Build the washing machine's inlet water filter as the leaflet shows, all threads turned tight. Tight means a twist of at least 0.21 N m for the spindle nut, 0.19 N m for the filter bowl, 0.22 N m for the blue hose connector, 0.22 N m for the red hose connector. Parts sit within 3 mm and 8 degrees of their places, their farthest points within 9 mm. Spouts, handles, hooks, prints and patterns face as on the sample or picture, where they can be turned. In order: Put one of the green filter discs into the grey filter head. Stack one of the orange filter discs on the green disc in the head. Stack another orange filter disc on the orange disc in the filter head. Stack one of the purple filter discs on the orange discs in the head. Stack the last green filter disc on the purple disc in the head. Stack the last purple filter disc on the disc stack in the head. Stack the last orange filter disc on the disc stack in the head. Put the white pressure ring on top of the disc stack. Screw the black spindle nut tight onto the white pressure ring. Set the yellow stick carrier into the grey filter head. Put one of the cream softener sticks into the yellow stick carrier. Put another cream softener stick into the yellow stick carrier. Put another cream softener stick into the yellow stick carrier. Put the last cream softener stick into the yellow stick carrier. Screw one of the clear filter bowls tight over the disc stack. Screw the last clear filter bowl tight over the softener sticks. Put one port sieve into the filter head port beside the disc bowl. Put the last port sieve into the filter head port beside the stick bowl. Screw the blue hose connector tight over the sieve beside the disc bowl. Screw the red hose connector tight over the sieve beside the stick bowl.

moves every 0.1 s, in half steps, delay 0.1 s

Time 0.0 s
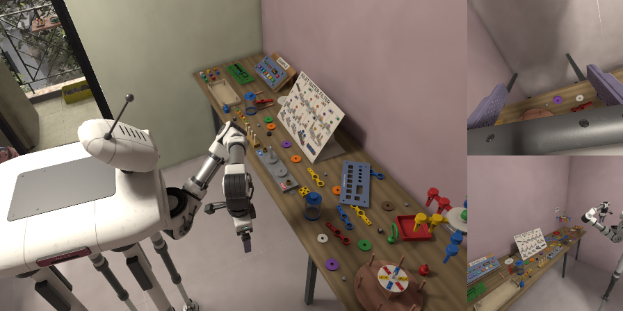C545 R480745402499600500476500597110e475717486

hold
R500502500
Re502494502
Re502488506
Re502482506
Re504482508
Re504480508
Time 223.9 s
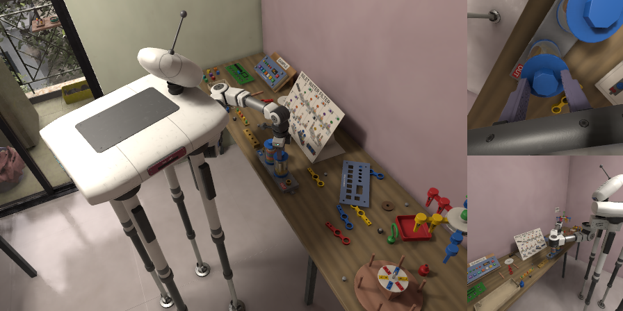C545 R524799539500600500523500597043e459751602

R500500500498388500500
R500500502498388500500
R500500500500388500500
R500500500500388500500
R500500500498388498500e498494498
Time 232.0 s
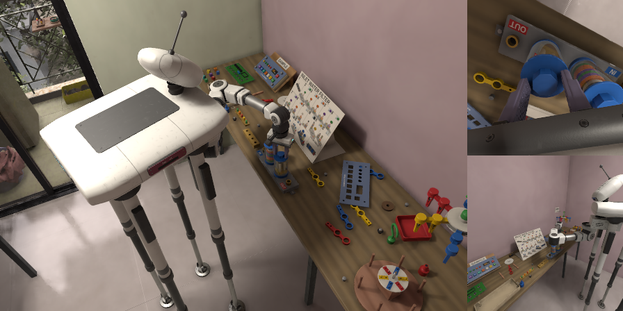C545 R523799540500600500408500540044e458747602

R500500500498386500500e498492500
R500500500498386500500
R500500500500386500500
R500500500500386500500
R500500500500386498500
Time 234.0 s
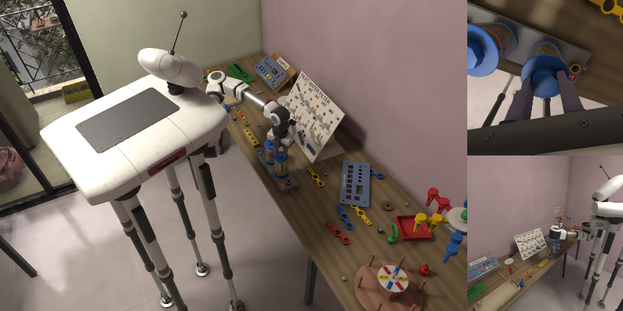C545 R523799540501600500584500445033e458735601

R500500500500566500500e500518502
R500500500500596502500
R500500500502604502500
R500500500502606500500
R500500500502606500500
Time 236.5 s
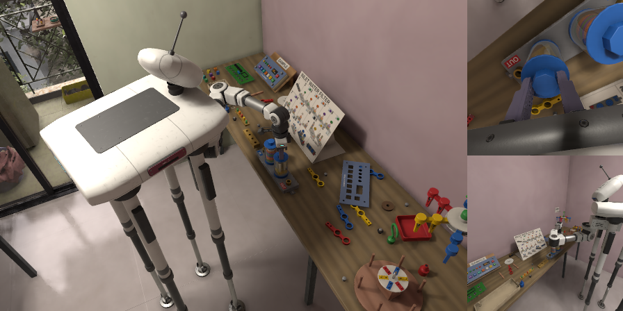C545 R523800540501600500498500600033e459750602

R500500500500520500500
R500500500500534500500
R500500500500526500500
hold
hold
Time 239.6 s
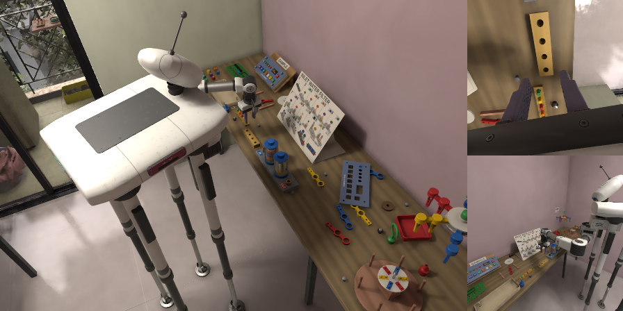C545 R489801613493599510417500444039e404741593

R452524595504412504500
R452524593504412504500
R452524593502410504496
R452524593502410506500
R456530589500414506500
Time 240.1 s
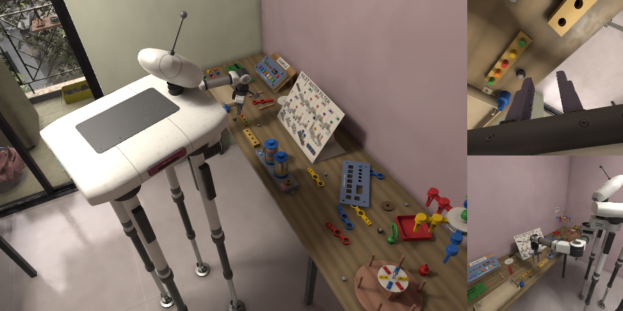C545 R476808639483598501488499401032e407744594

R470556565500436504500
R483580540502462502500
R492576518502484500500
R500556504e506536502
R502530500
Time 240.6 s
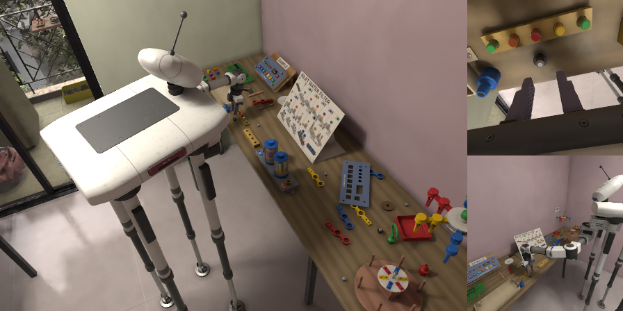C545 R468824654481598492538500408032e414752598

hold
R500500500500500500500
hold
R502500500
R502508504
R502516508
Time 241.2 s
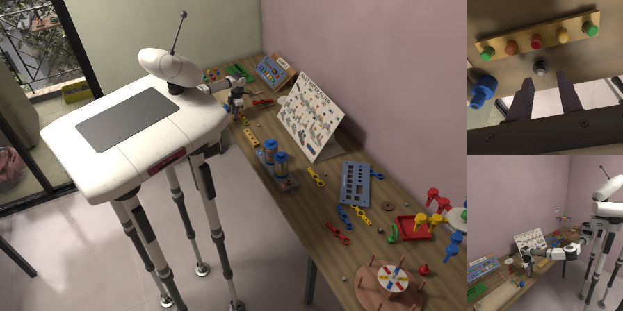C545 R468828654481598492538500408032e415755598

R502522508
R502522504
hold
R500504500
R500500500502500500477
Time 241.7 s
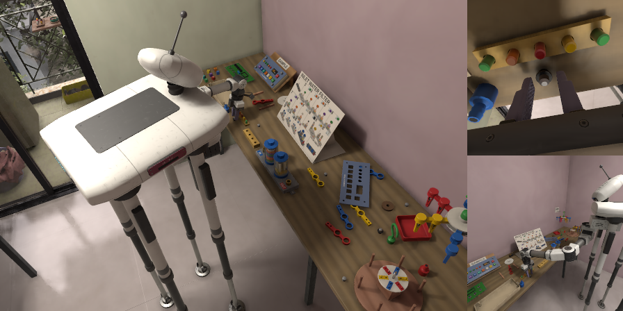C545 R469832655481598492538500408032e417758598

hold
hold
hold
hold
hold
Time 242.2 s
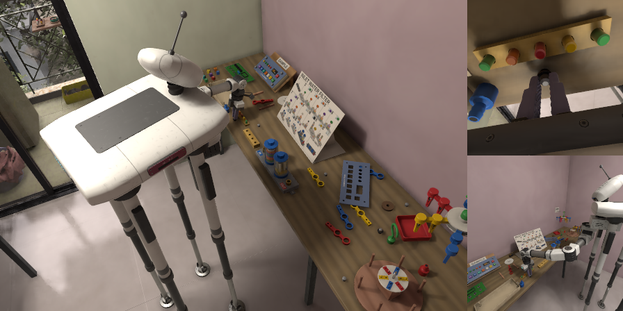C545 R469832655481598493538500408013e416758598

hold
hold
R500500500500500500490
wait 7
R500476500
R500448500
R504416492500494500500
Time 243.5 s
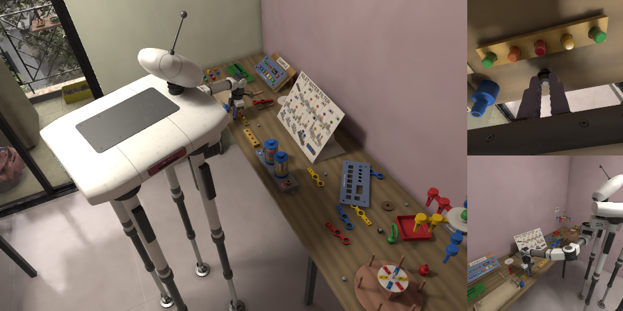C545 R469828655481598493538501408013e416757598

R511400476498486500500
R528426439498466500500
R548464405500444500500
R557490389500432500500
R557500385498430498500
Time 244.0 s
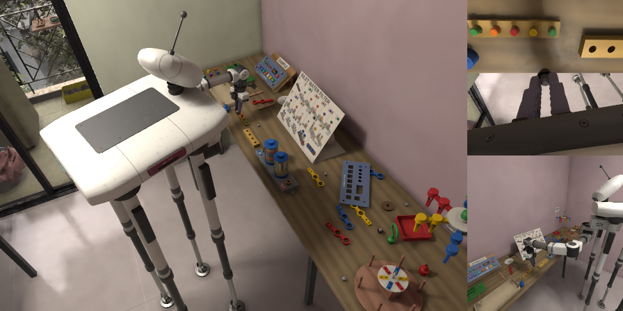C545 R476811640484598488565501424013e412747597

R559504382498430498500e482520492
R561502382498430498500e486520494
R563502382498430498500e492520496
R563502382498430498500e496516498
R561502384498430498500
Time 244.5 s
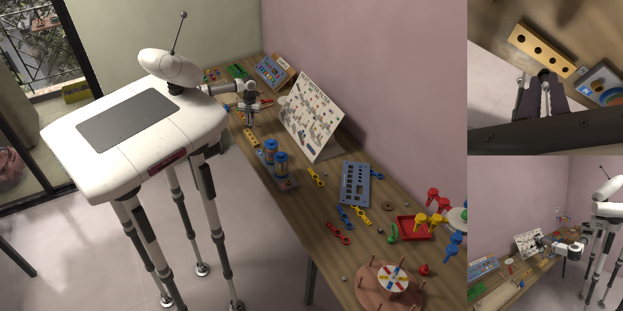C545 R492811609495598481598501478013e408751595

R561506386498430498500
R559512390498434498500
R552520403498442498500
R531534441498464498500
R511542480
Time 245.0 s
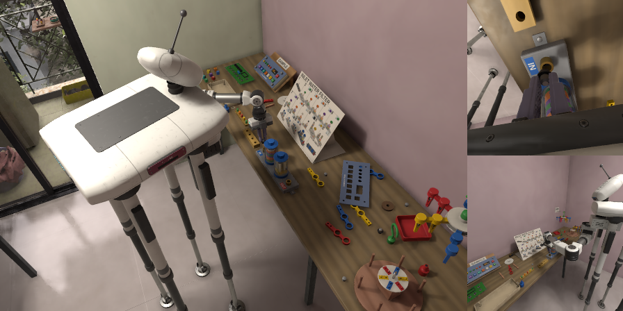C545 R506814581507598481593500536013e412753596

R502530498
hold
R500502500
hold
hold
R500506500
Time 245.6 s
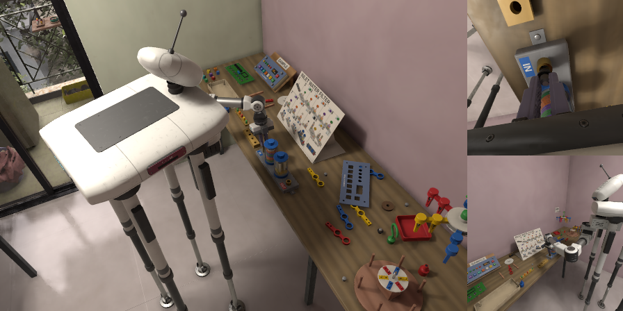C545 R507819580508598481593500538013e412756596

R500512500
R500514500
R500514500
R500514500
R500514500
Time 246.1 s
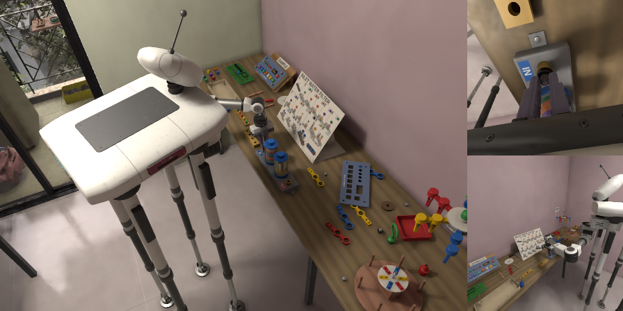C545 R507822580508598481593500538013e412758596

hold
hold
R500502500500500500511
hold
hold
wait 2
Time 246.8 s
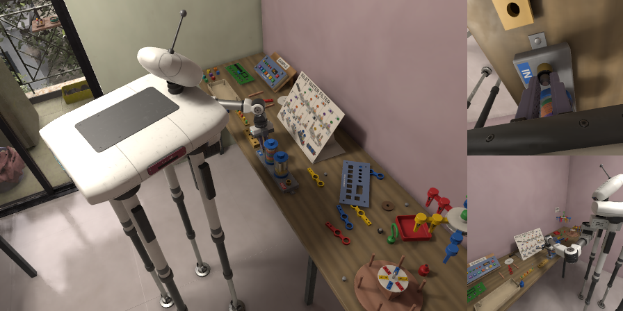C545 R507824580508598481593500538022e413758596

hold
R500496500
R500476500
R500450500
R500416500
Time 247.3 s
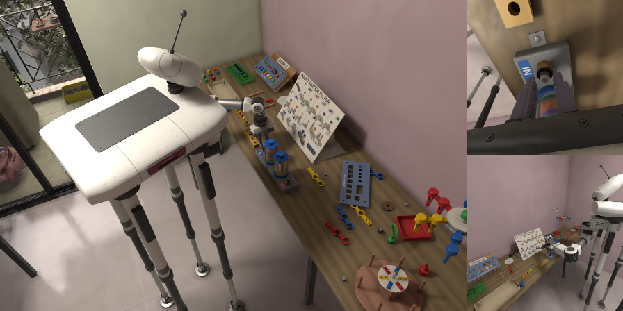C545 R507820580508598481593500538024e412757596

R500390500e500450504
R500378498
R506378492500508500500
R521396471498534500500
R539424449498560500500e577474522
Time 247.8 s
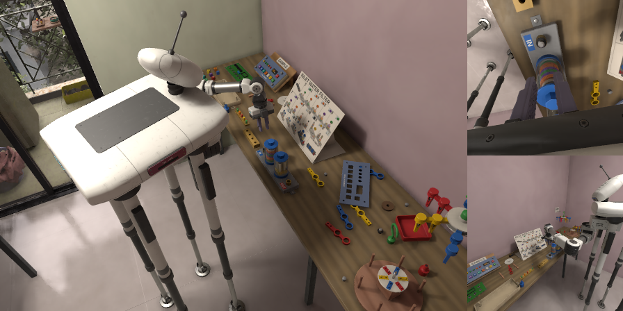C545 R508790579507598481595499533024e413743597

R552464435496578502500e603494527
R556498431496588502500e617512525
R556516429496590502500
R556520429496590502500
R556520431496590502500e622480495
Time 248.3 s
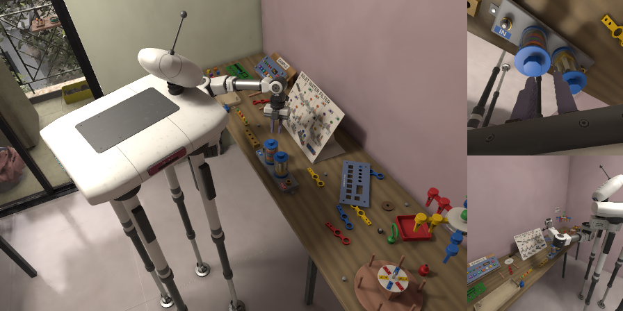C545 R522785561489597479591501458024e440742603

R556520433498590502503e624478485
R556520433498590502500e621470475
R556520435498590502500e619472465
R556520437500588502500e615468455
R558520436500588504500e613474447
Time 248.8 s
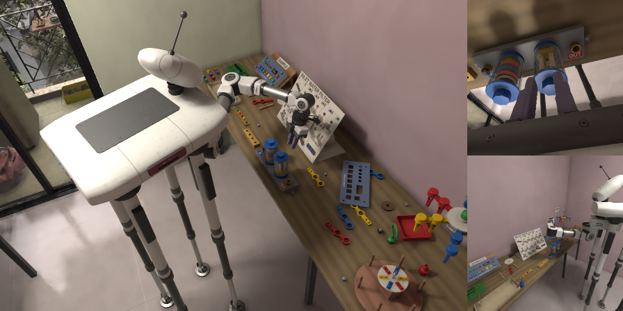C545 R537791543473596493528501404027e474736598

R560518436500590504500e608466435
R562518436500590504500e598472431
R562518436502590502500e592498432
R562520436502590502500e584512432
R564520434502590502500e574508430
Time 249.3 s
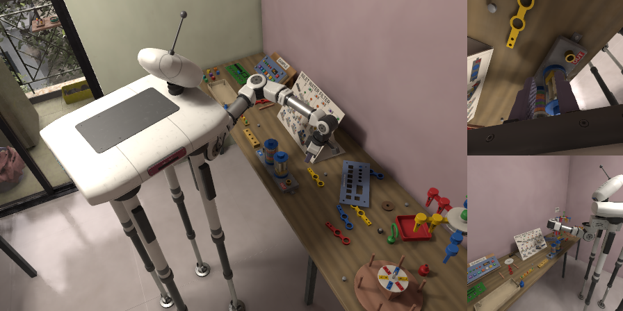C545 R554796525474595517446501416027e503730580

R566520434502590502500e566488422
R566518434504590502500e556482423
R566518434504590500503
R568518432504590500500
R568520432504590500500
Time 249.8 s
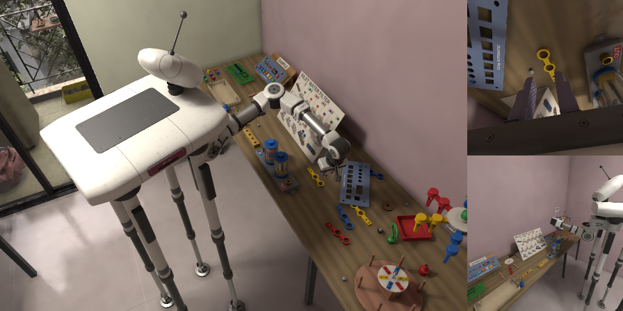C545 R572802507495594534401500485027e520729560

R570520430504592500500
R570520428504592498500
R568518426502590498500
R566518424502590498500
R568520424502590496500
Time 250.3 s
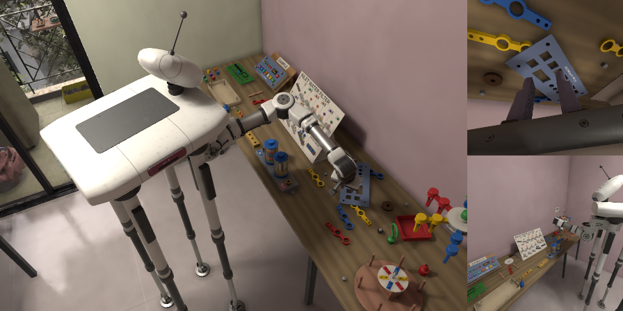C545 R590807488524593529424499565030e528733546

R566520424502590496500
R566520424502590496500
R564520422500592496503
R562518420500592496500
R560522424500586496500
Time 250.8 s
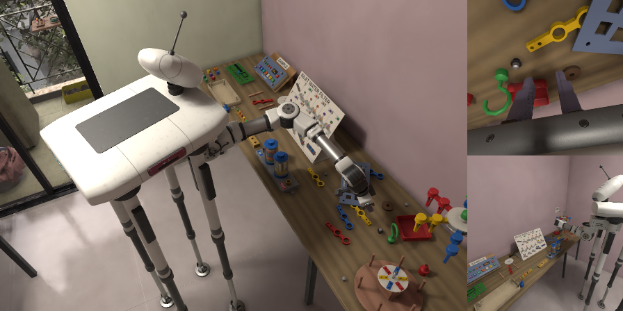C545 R608813466540592501499499600030e532739538

R548542437498572498500
R535562457498552498500
R517562478498528498500
R506550494
R500528502
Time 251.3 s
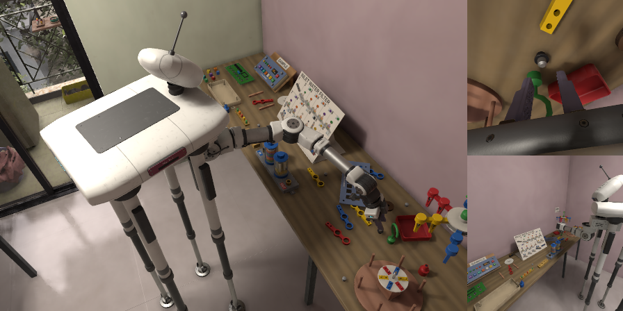C545 R617825453537591481547499588033e535752529

R500510502
hold
hold
R500508502
R498516502
R496520500
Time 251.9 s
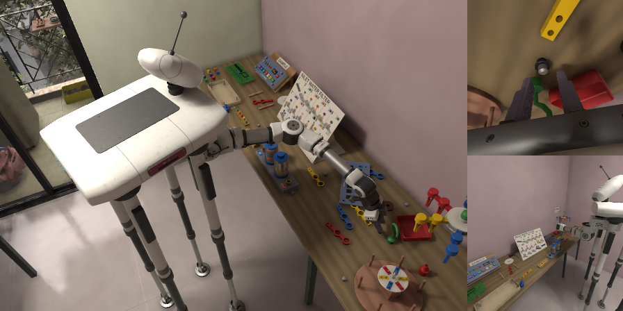C545 R617828454538591481546499589033e535754528

R496518498498500500500
R498510500
hold
hold
R500500500500500500476
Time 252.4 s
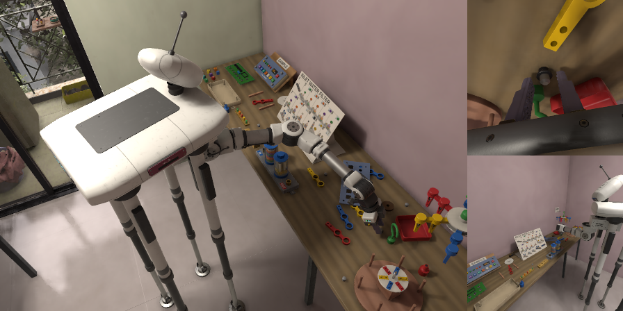C545 R617832454538591480546500589033e534756529

hold
hold
hold
hold
hold
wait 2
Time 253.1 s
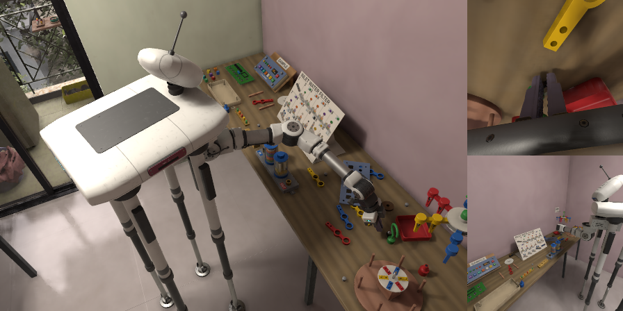C545 R617832454538591480546500589007e534756529

R500500500500500500524
hold
hold
hold
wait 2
R500494500
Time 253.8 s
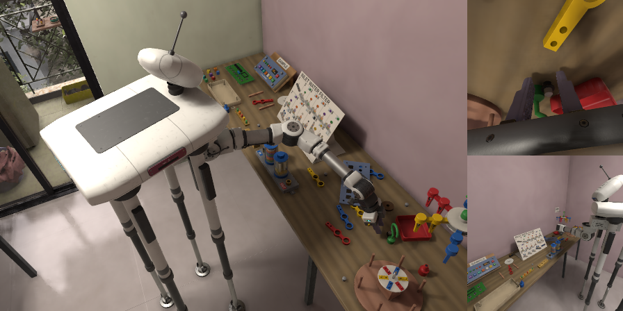C545 R617832454538591480546500589031e534756529

R500486500
R500480500
R500480500
R500486500
R500494500
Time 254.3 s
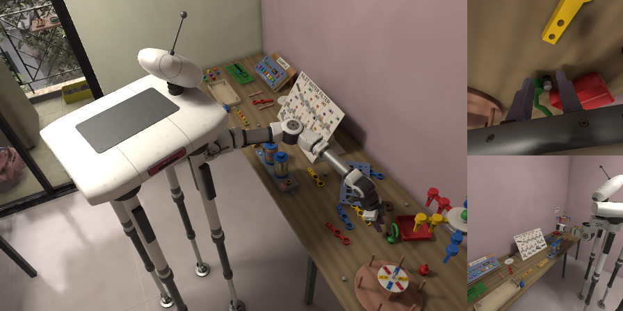C545 R617828454538591480546500589031e534754529

hold
hold
R500476500
R500450500
R500418500
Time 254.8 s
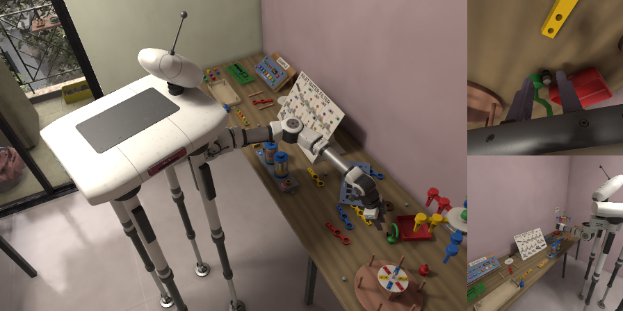C545 R617824454538591480546500589031e534753530

R498402502502494502500
R496412510504468514500
R490440516507440526500
R489462520505424532500
R487476522503420534497
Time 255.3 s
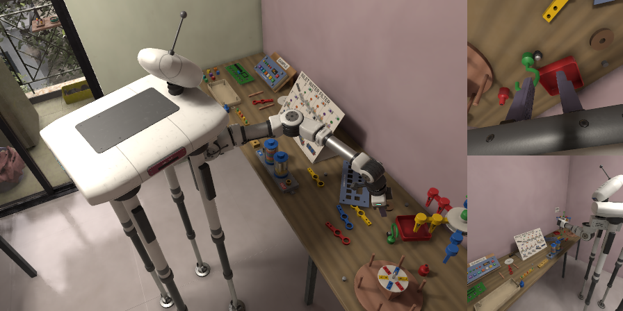C545 R616803456530595494517501598031e535740526

R487484522497420536500
R486486518491420534500
R486488514487420532500
R486490512483420530500
R488490510477420527500
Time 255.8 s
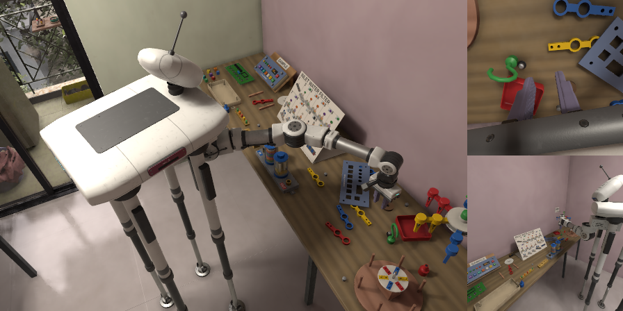C545 R612799461498600498444501583028e536740510

R490490508473420523500
R494490508468420519500
R498490508468422515497
R500498506470434509500
R500508504476450505500
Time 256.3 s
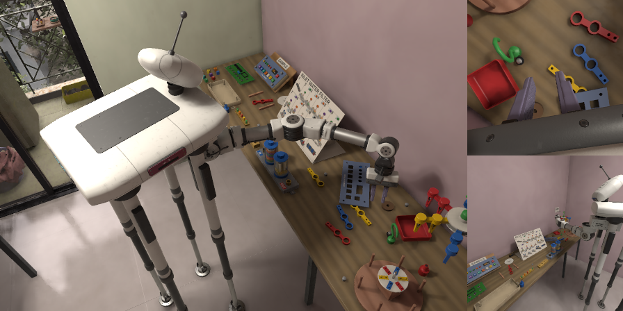C545 R610796464492594467403500523028e535744523

R500510502486472502500
R500504500
hold
hold
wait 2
B500499500
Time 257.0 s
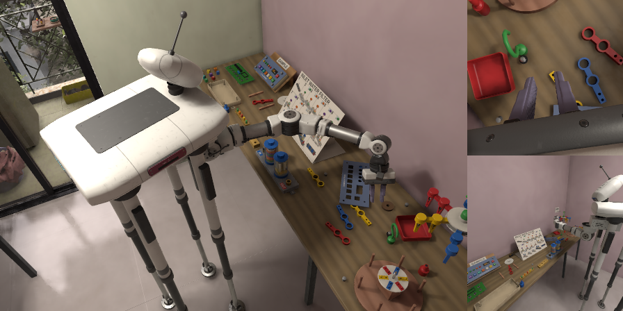C545 R610797464498591458400500506025e533746534

B502494500
B507485500
B512476500
B514472501
B513473501
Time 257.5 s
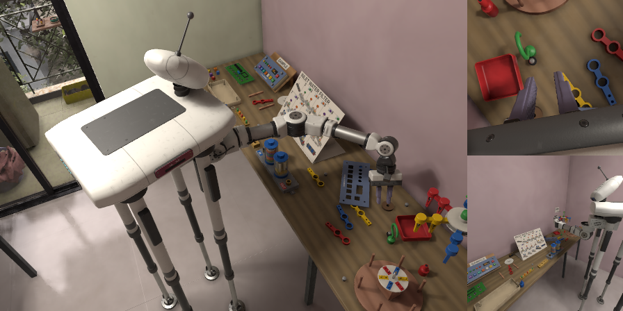C545 R618797461498591458400500506025e539746531

B510479501
B505489500
hold
hold
hold
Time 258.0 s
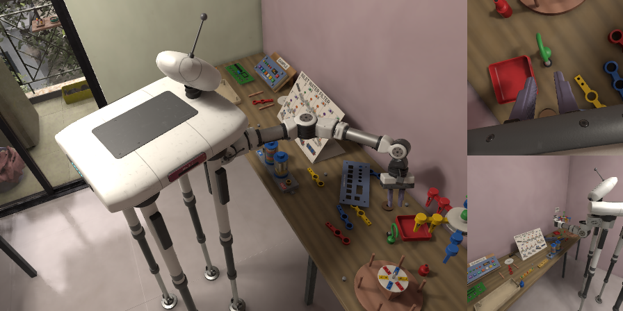C545 R625798457498591458400500506025e548747527

hold
hold
hold
R500520498
R500544496
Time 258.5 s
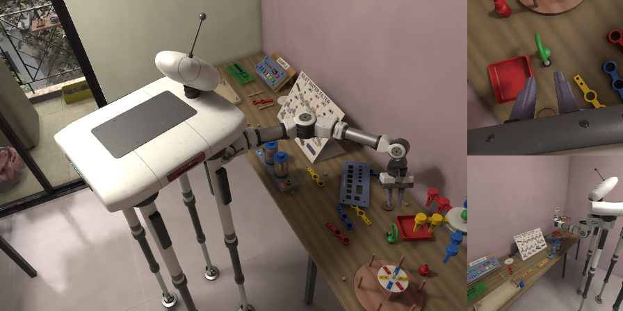C545 R625798458498591458400500506025e548746528

R500566496
R500576496
R500576490
R500566486500498500500
R500554484
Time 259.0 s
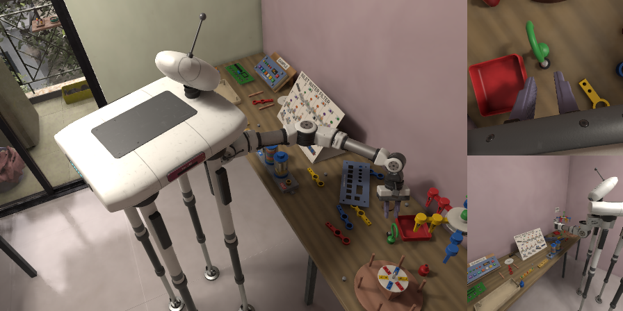C545 R625816455498591458400500506025e548755526

R500546484
R500538484
R500530486
R500516492
hold
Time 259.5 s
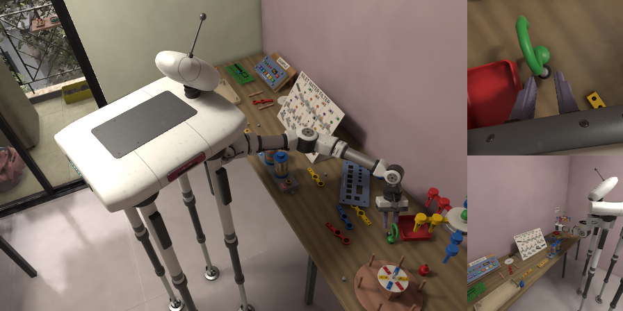C545 R625827451498591458400500505025e549761522

hold
hold
R502508496
R504518492
R504522490
R504518494
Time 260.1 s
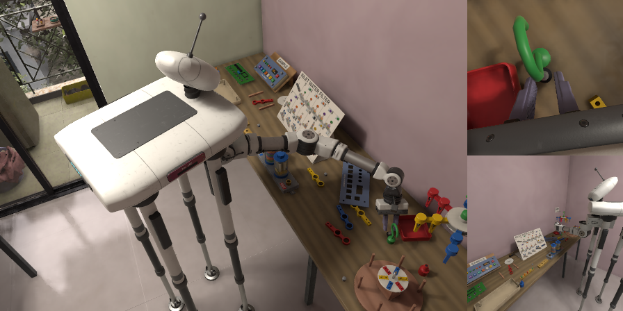C545 R625830450498591458400500505025e549763520

R500516494
R500514494
R500508496
hold
R500500500500502500495
